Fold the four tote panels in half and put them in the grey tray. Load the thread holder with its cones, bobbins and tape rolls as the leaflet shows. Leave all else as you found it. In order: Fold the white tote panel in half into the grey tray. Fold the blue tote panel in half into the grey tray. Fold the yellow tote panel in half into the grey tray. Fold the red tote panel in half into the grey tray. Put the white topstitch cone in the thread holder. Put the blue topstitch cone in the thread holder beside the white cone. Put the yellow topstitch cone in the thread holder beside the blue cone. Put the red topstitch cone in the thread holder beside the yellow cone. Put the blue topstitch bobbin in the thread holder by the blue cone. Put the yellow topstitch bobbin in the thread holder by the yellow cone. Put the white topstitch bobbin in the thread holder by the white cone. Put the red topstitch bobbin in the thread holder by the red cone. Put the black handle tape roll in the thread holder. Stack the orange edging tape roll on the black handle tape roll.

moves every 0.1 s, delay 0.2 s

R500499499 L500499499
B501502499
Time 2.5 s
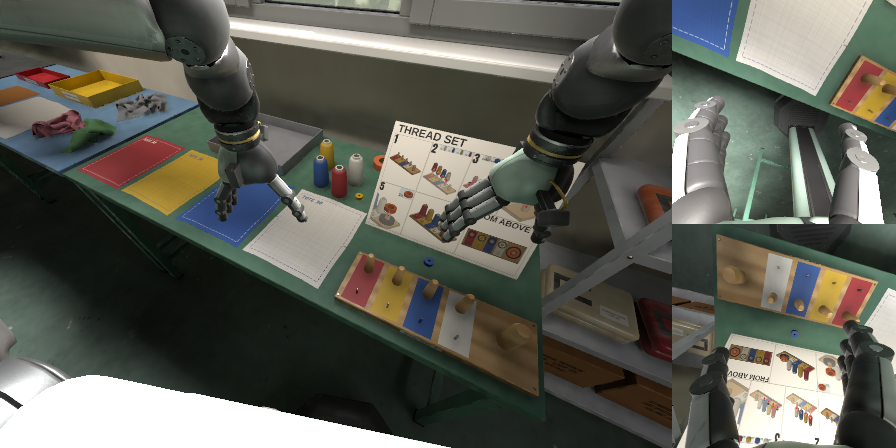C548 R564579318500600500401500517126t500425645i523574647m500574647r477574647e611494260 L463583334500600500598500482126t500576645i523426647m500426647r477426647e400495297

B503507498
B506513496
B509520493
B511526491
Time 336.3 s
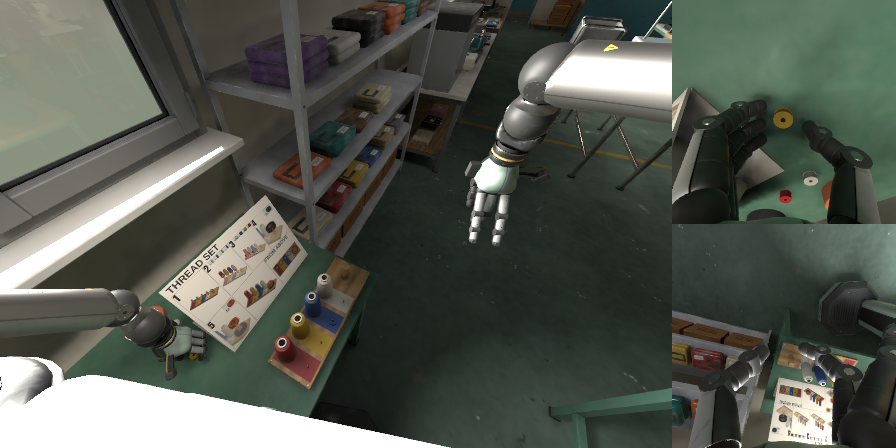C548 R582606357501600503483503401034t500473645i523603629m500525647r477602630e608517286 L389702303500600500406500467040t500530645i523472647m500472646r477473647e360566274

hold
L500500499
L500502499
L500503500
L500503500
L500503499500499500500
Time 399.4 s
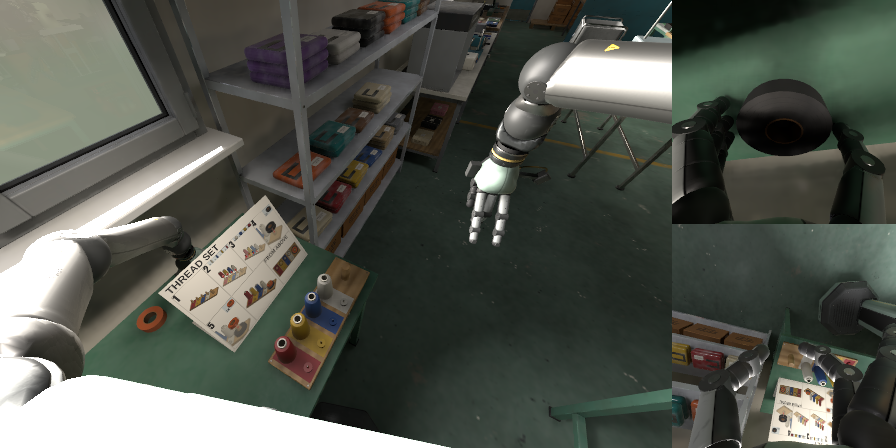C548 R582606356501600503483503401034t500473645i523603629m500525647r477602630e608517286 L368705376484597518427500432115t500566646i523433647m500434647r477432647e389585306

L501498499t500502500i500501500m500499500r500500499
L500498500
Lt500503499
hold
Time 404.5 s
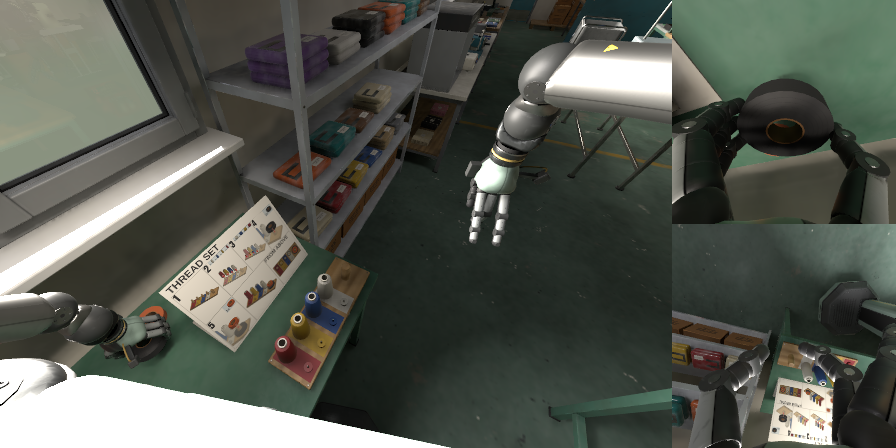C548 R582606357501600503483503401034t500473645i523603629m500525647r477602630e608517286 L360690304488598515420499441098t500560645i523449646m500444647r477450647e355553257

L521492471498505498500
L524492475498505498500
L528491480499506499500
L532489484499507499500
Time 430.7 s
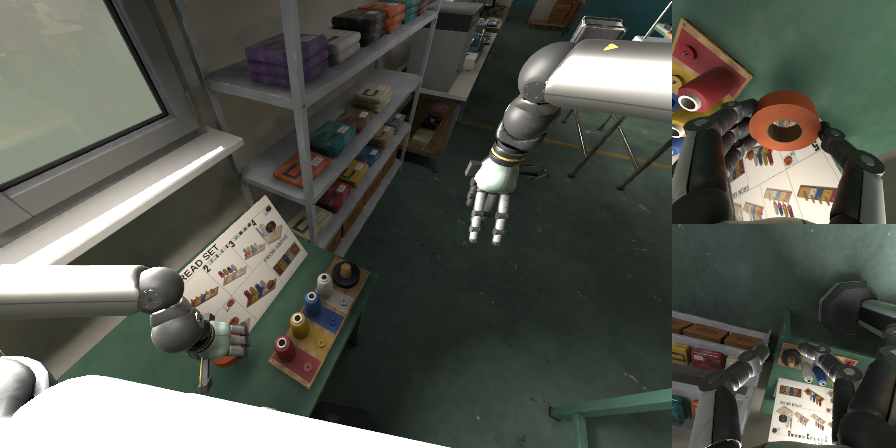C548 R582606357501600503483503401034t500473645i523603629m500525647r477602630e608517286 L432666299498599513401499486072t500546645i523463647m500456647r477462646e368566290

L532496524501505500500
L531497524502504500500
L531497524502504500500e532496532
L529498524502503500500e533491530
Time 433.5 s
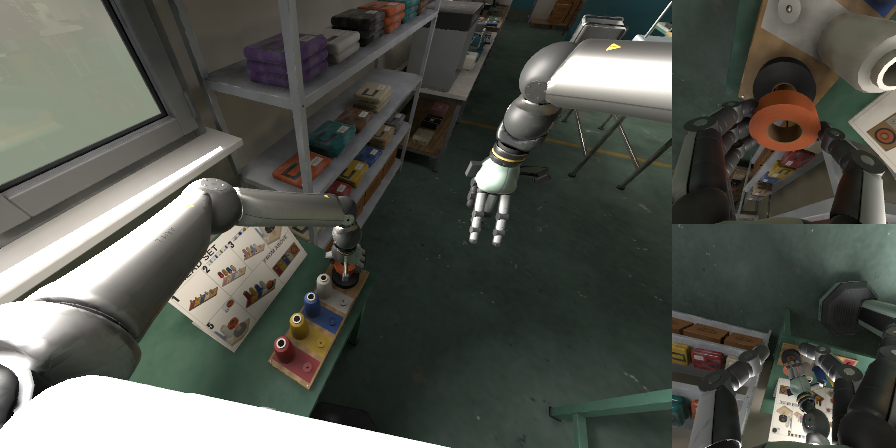C548 R582606356501600503483503401034t500473645i523603629m500525647r477602630e607517285 L507680368503597526401499513072t500546645i523463647m500456647r477462646e443576328

hold
hold
hold
L498499499
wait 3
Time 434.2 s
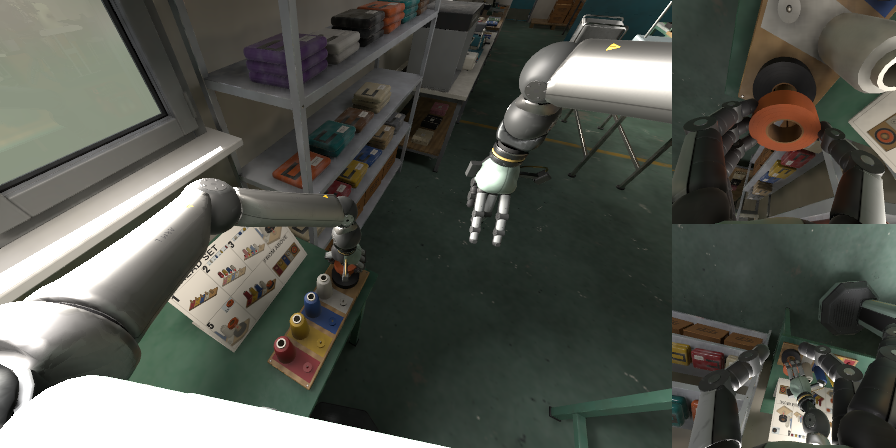C548 R582606356501600503483503401034t500473645i523603629m500525647r477602630e607517285 L507680368503597526401500513072t500546645i523463647m500456647r477462646e442576328

L500500499
L500502499
L500503498
L499504498
L499505499
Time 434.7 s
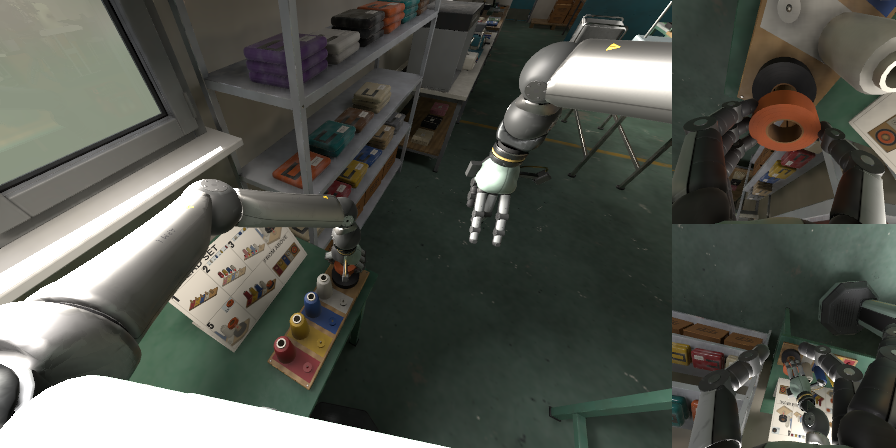C548 R582606356501600503483503401034t500473645i523603629m500525647r477602630e607517285 L507681368503597526401500513072t500546645i523463647m500456647r477462646e443577327

L499505499
L499505499
L499504499
L499504499
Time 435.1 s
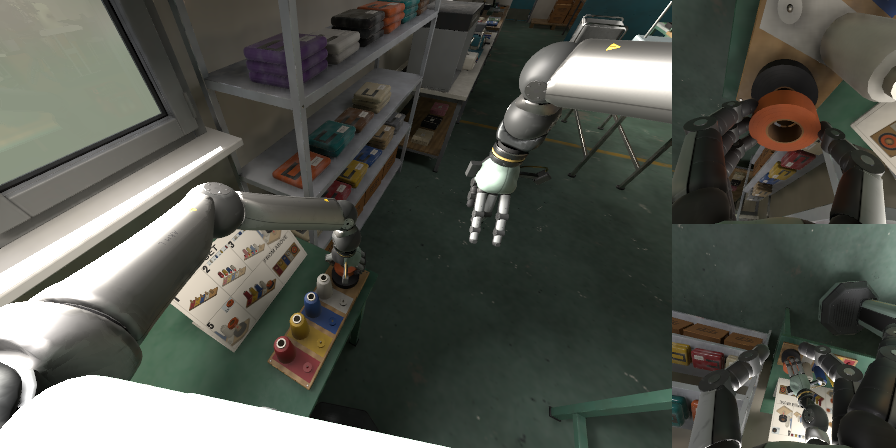C548 R582606356501600503483503401034t500473645i523603629m500525647r477602630e607517285 L507684368503597526401500513072t500546645i523463647m500456647r477462646e444578327

L499504499
L499505499
L499505499
L499505498
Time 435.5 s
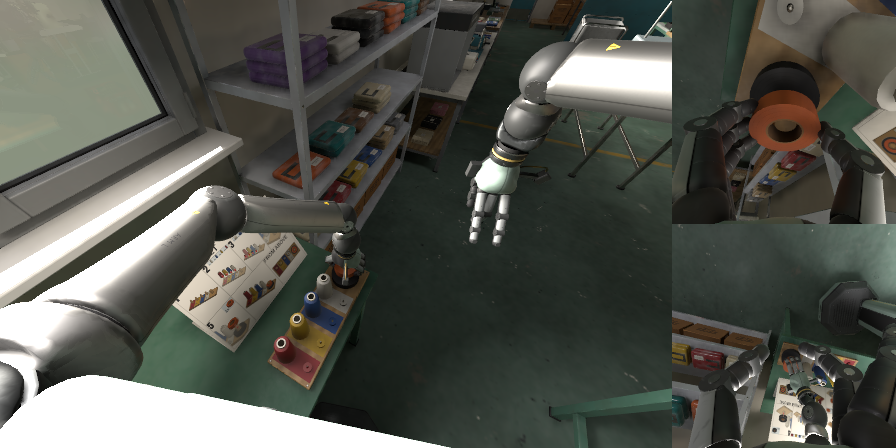C548 R582606356501600503483503401034t500473645i523603629m500525647r477602630e607517285 L507686368503597526401500513072t500546645i523463647m500456647r477462646e444580326

L499504498
L499504499
L499504499
L499505499
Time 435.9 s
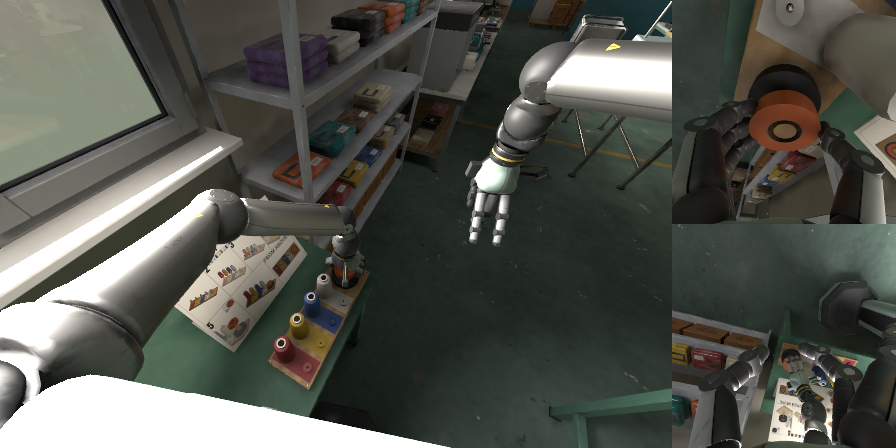C548 R582606356501600503483503401034t500473645i523603629m500525647r477602630e607517285 L507689368503597526401500513072t500546645i523463647m500456647r477462646e445581326

L499504499
L499504499
L499505499
L499505498
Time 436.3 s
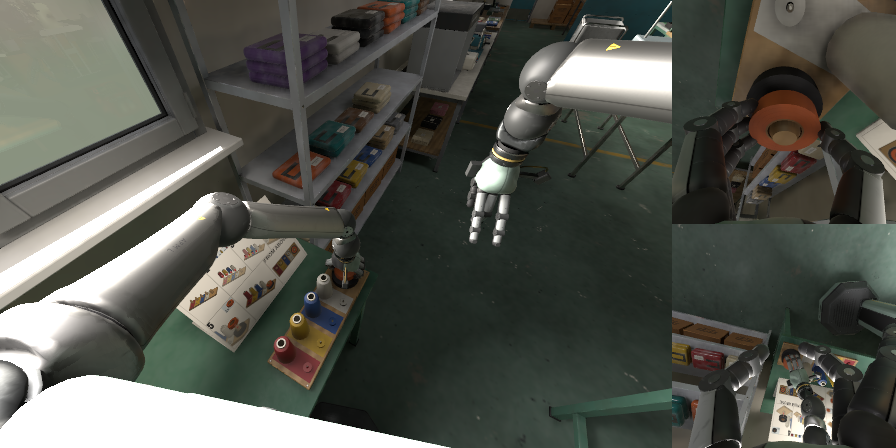C548 R582606356501600503483503401034t500473645i523603629m500525647r477602630e607517285 L507691368503597526401500514072t500546645i523463647m500456647r477462646e446583325

L499504498
L499504499
L499505499
L499499499
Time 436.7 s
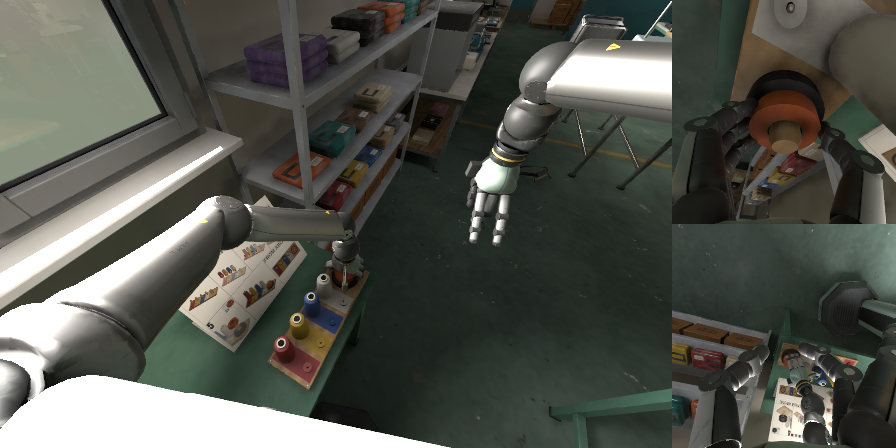C548 R582606356501600503483503401034t500473645i523603629m500525647r477602630e607517285 L507694368503597526401500513072t500547645i523463647m500457647r477462646e446584325

Lt500483498i500509499m500508500
L499499500
hold
hold
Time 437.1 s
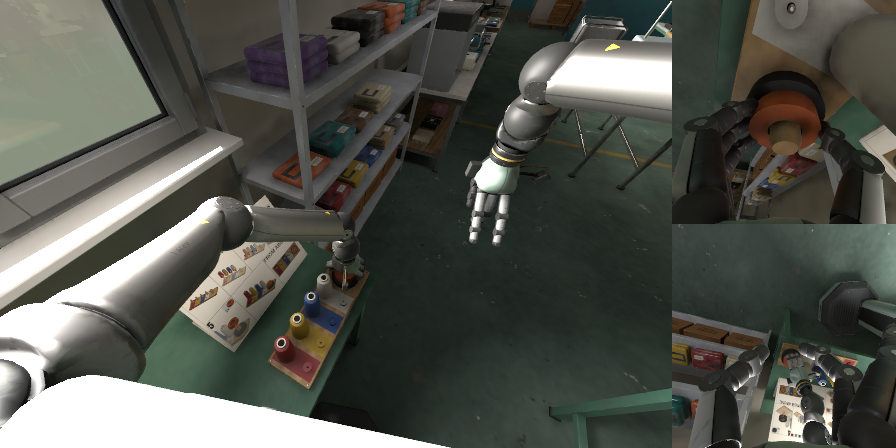C548 R582606356501600503483503401034t500473645i523603629m500525647r477602630e607517285 L507694368503597525401500514072t500547645i523463647m500457647r477462646e446584325

hold
Rt500498500m500502500 Lt500487499i500508499m500506500r500507500
Rt500495500m500506500 Lt500496500i500503500m500502500r500502500
Rt500492500m500509500 Lt500501500i500499500m500499500r500499500
Rt500489500m500511500
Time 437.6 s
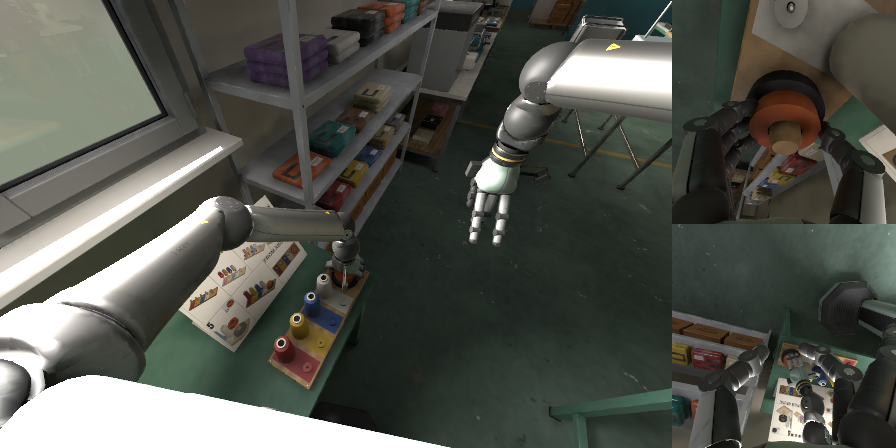C548 R582606356501600503483503401037t500472645i523603629m500526647r477602630e607517285 L507693368503597526401500513073t500547645i523463647m500456647r477462647e446584325

Rt500488500m500511500 Li500499500m500499500r500499500
Rt500487500m500512500 Lt500501500i500499500m500499500r500499500
Rt500487500m500512500 Lt500503500i500497500m500497500r500497500
Rt500487500m500512500 Lt500507500i500490500m500494500r500490500
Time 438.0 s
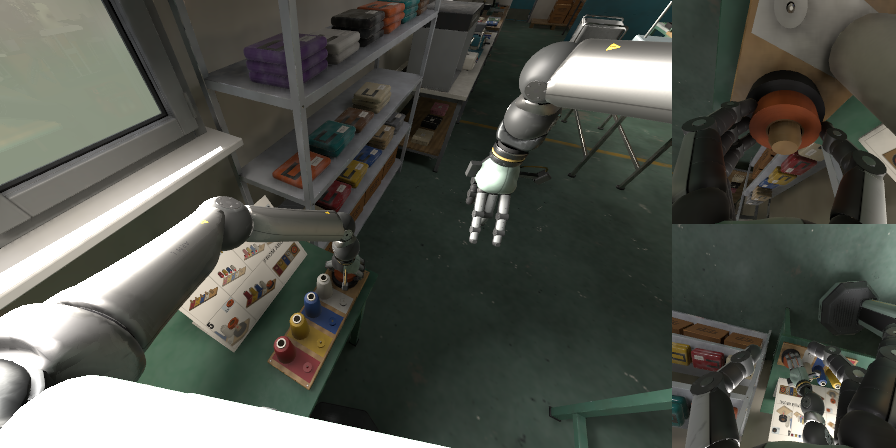C548 R582606356501600503483503401061t500460645i523603629m500539647r477602630e607517285 L507693368503597526401500513076t500549645i523462647m500455647r477460647e446584325

Rt500487500m500512500 Lt500510500i500481500m500490500r500486500
Rt500487500m500512500 Lt500511500i500478499m500489500r500485500
Rt500487500m500512500 Lt500511500i500481499m500488500r500487500
Rt500488500m500512500 Lt500510500m500488499r500488499
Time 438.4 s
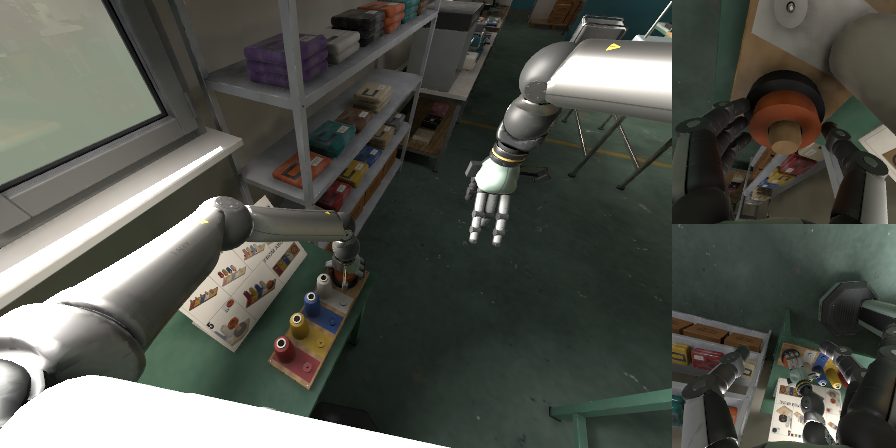C548 R582606356501600503483503401089t500446645i523603629m500553647r477602630e607517285 L507693368503597526401500513093t500557645i523446647m500446647r477448647e446584325

Rt500487500m500512500 Lt500511500i500492500m500489500r500488500
Rt500488500m500512500 Lt500512500i500493501m500489500r500488500
Rm500510499 Lt500508501i500492501m500494501r500493501
Lm500494500r500493500
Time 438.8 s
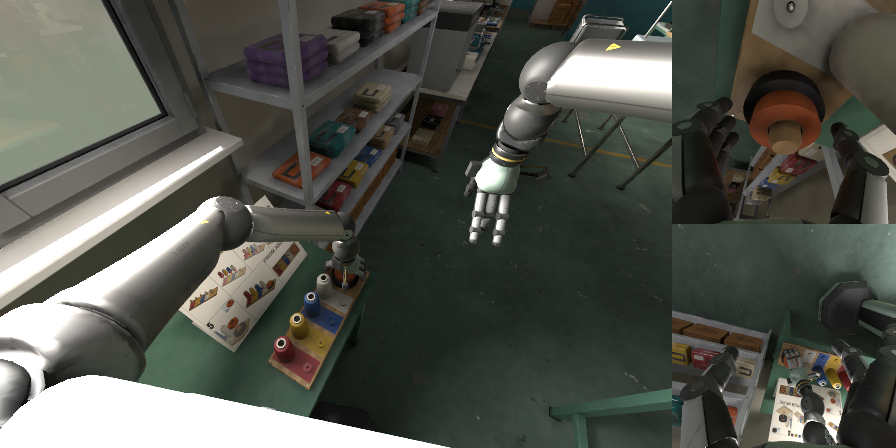C548 R582606356501600503483503401119t500432645i523603629m500568647r477602630e607517285 L507694368503597526401500513120t500569645i523432646m500432647r477433647e446584325

Rt500496500m500502500 Lt500503500i500497500
Rt500496499
hold
Rt500499500
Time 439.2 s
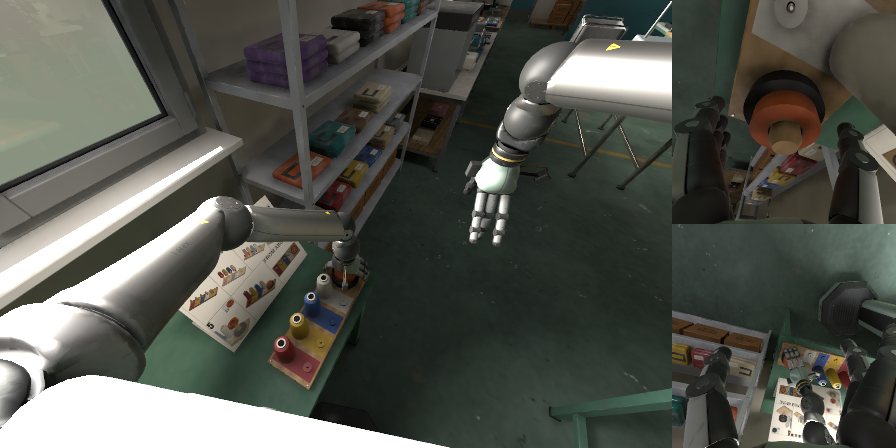C548 R582606356501600503483503401126t500425645i523603629m500574647r477602630e607517285 L507694368503597526401500513126t500575645i523426647m500426647r477425647e446584325

L499498499
L499493499
L499486499
L499479499
L499473499
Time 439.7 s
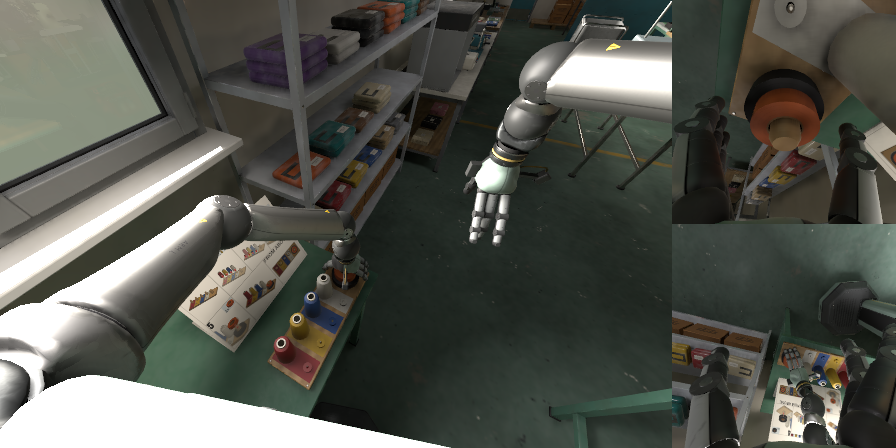C548 R582606356501600503483503401126t500424645i523603629m500574647r477602630e607517285 L507691368503597526401500514126t500576645i523426647m500426647r477425647e445583325

L500468500
L500465499499501500500
L501464499
L503465498498501501500e502479505
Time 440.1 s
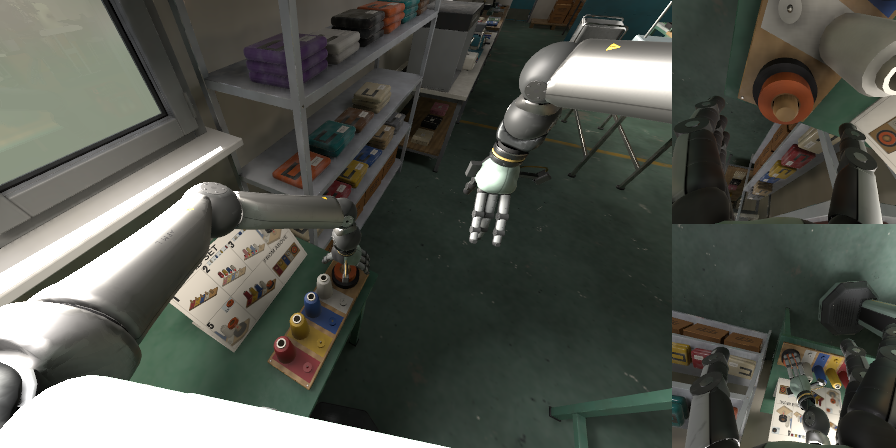C548 R582606356501600503483503401126t500425645i523603629m500574647r477602630e607517285 L507677368504597525401500514126t500576645i523426647m500426647r477425647e441576328

L505465496497504501500
L507464496497507501500
L508466494496508501500
L510466493496508501500
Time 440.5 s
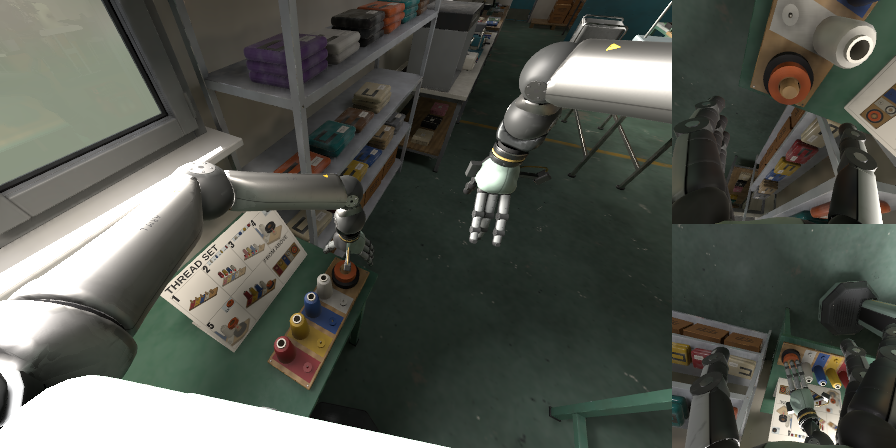C548 R582606356501600503483503401126t500425645i523603629m500574647r477602630e607517285 L510662367504597522402499520126t500576645i523426647m500426647r477425647e441567330

L511467492496508501500e511478502
L513467491496508501500e515470502
L513467491496509502500e519463501
L512468491496509502500e520461498
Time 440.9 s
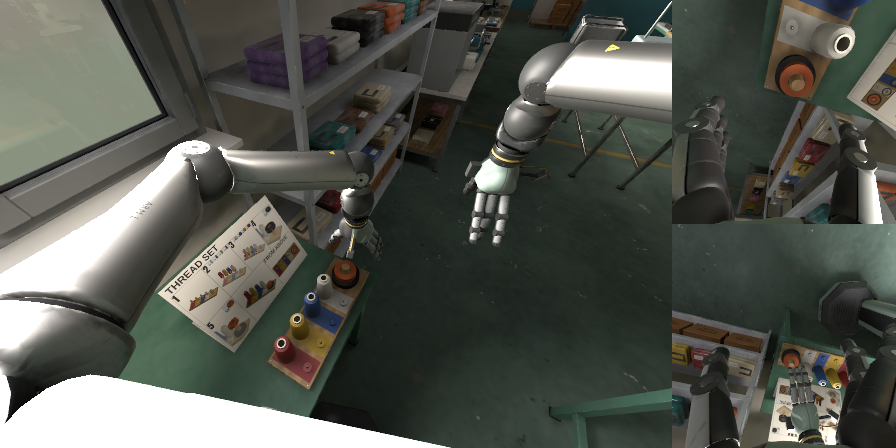C548 R582606356501600503483503401126t500425645i523603629m500574647r477602630e608517285 L515648363505599516405500532126t500576645i523426647m500426647r477425647e445556331

L513467490495510502500e520462496
L512468488495512503500e520466494
L511468488496512502500e520469493
L511470486496512502500e519473492
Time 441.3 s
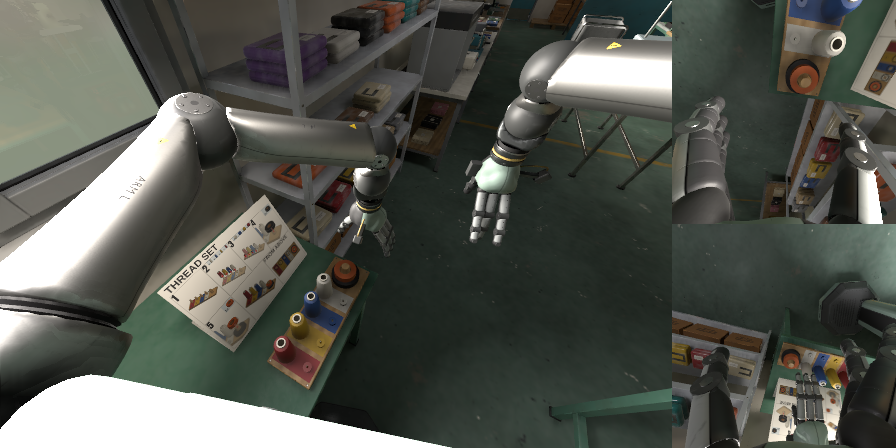C548 R582606356501600503483503401126t500425645i523603629m500574647r477602630e607517285 L521634359503600509412499547126t500576645i523426647m500426647r477425647e452539329

L511472486496511502500e520476491
L510475488496509502500e519481491
L507481490497507502500e515488493
L505486492498506501500e512489494
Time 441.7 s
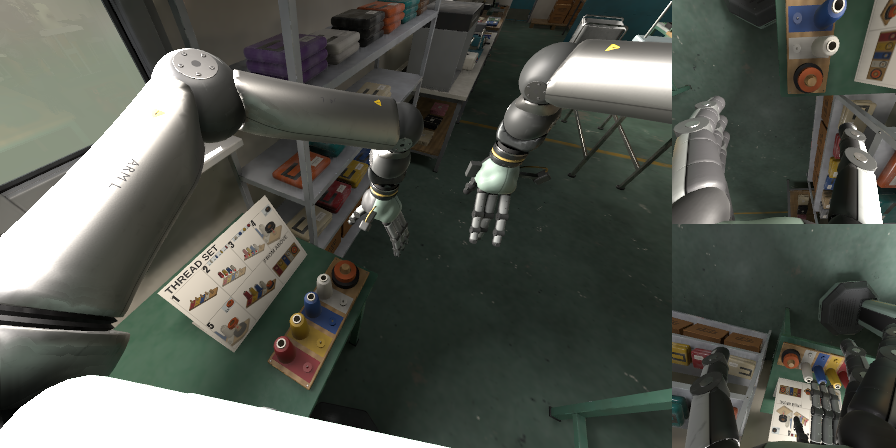C548 R582606356501600503483503401126t500425645i523603629m500574647r477602630e607517286 L526622353501600502421499561126t500576645i523426647m500426647r477425647e459528326

L502493495e508493496
hold
hold
L498499500500500500500
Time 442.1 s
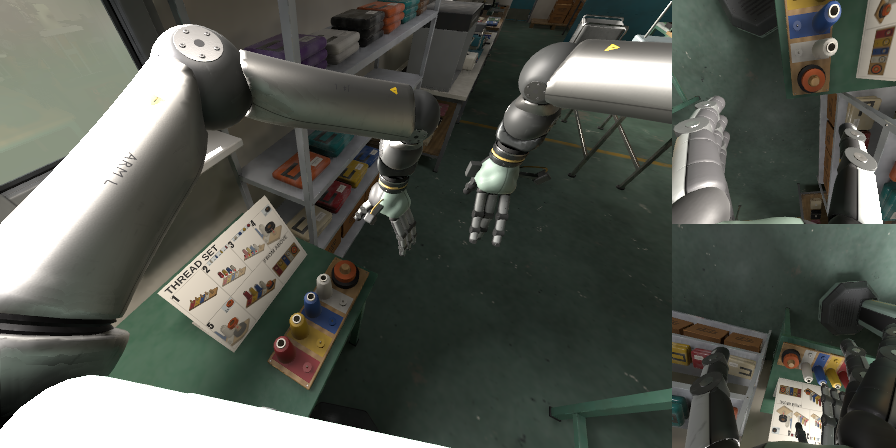C548 R581606356501600503483503401126t500425645i523603629m500574647r477602630e607517286 L528618351500600501424500565126t500576645i523426647m500426647r477425647e461524324

hold
hold
hold
hold
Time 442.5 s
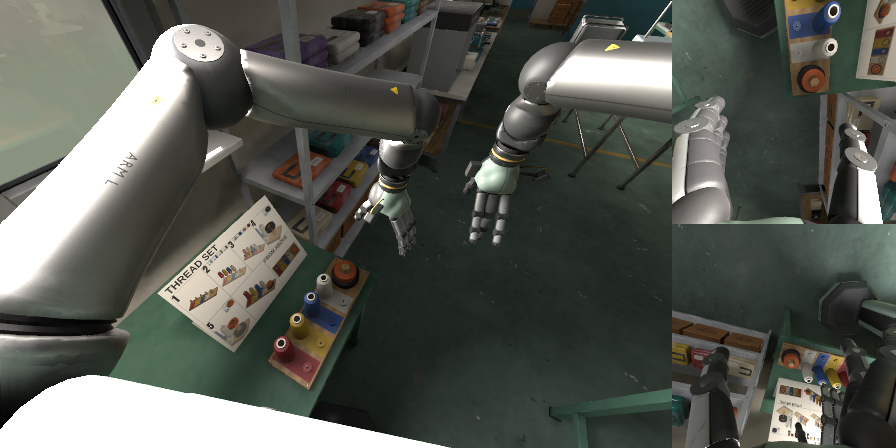C548 R582606356501600503483503401126t500425645i523603629m500574647r477602630e607517285 L528618352500600500424500565126t500576645i523426647m500426647r477425647e462524324

hold
hold
hold
hold
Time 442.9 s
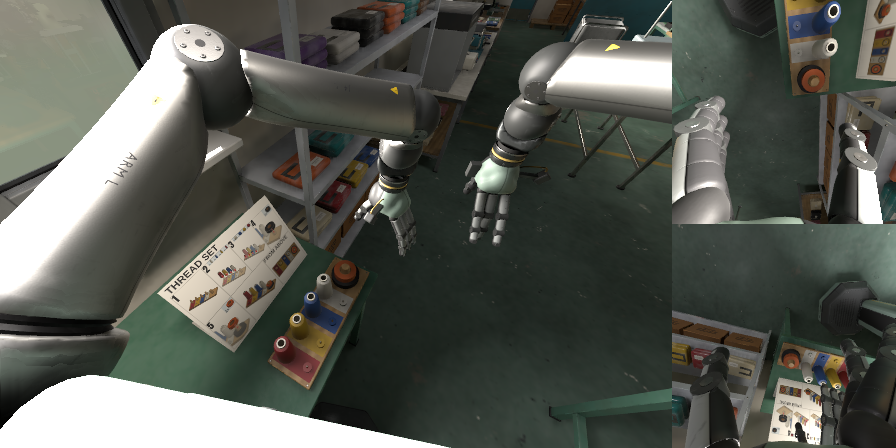C548 R582606356501600503483503401126t500425645i523603629m500574647r477602630e607517285 L528618352500600501424499565126t500576645i523426647m500426647r477425647e462524324

hold
hold
hold
hold
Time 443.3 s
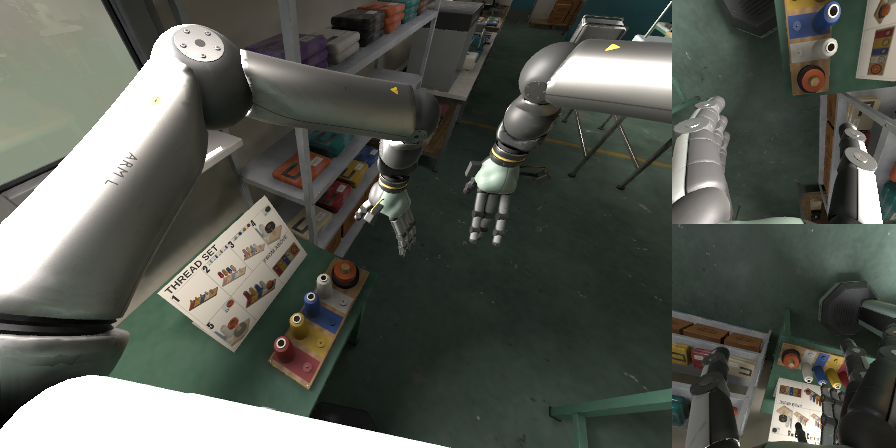C548 R582606356501600503483503401126t500425645i523603629m500574647r477602630e607517285 L528618352500600501424500565126t500576645i523426647m500426647r477425647e462524324

done
